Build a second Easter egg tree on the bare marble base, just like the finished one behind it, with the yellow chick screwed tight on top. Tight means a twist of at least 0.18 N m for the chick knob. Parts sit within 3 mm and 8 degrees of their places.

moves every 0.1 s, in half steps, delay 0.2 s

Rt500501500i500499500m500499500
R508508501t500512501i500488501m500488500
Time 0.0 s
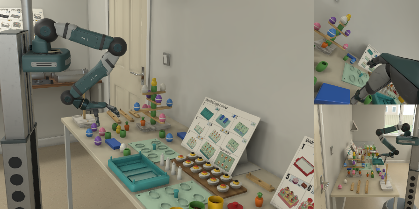C516 R439650691546588511588453510096t515488623i521606624m504606625e452554689

R523518504t500512501i500486501
R550528508t500514501i500487500m500488500
R575536512t500512500i500488500m500488500
R596532515t500512500i500488500m500488500
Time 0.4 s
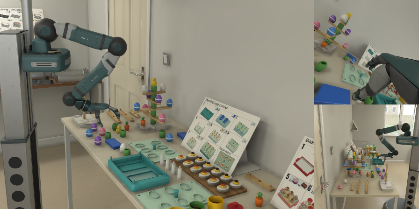C516 R443652692546588511588453510080t515499624i521593625m504595625e452554689

R606522516t500512500i500489500m500488500
R608510517t500504500i500495500m500495500
R608500517t500503500i500496500m500495500
R595490513t500503500i500498500m500496500
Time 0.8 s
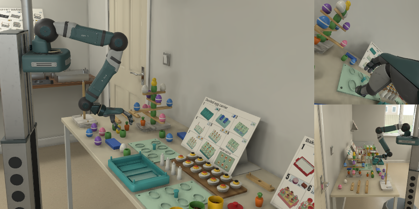C516 R464659695546588511587453510051t515513625i521579625m504581625e453548690

R578486508
R548480486498504502500t500504500i500496500
R516474459495508507500t501513498i500491499m500496499
R487468433493514509500t500501500i500501500m500499500
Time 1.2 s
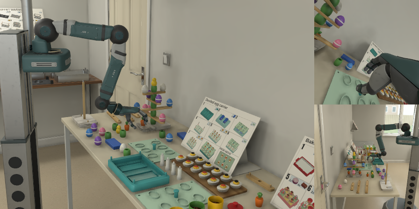C516 R483657698546588510588453510045t515516625i521576625m504577625e454539690

R472464413492516511500t500497500m500501500
R465464404490518514500
R462464401490520514500m500501500
R460464401490520514500
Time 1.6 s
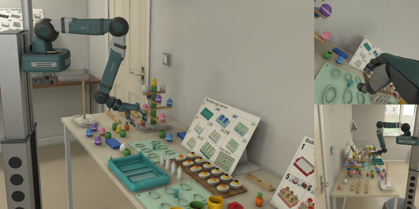C516 R479650683540592501592460503041t515519624i521575625m504576625e455529680

R458466401490520514500
R460464401492522513500
R462464399492522513500
R462464399490520514500
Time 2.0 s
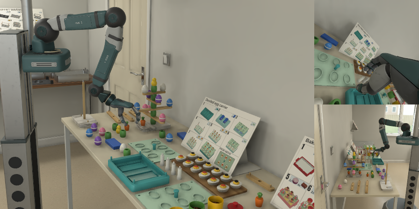C516 R471643662530595490595469491044t515517624i521576625m504576625e453518664

R460462399490520514500
R460462399490520514500
R460462399490518514500
R460462399492518513500
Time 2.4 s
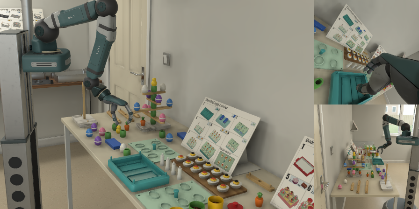C516 R462635641518596480595477478044t515517624i521576625m504576625e445506648

R460462399492518513500
R458460399492518511500
R454460402494518511500
R452462402494518511500
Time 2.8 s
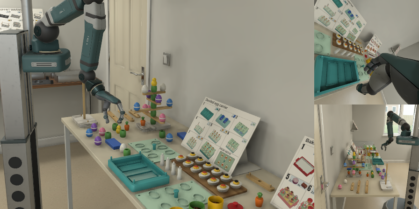C516 R454627620506596473593485467044t515517624i521576625m504576625e433493636

R452462402496518511500
R452462402495518509500
R450460403495516509500
R450460401495516509500
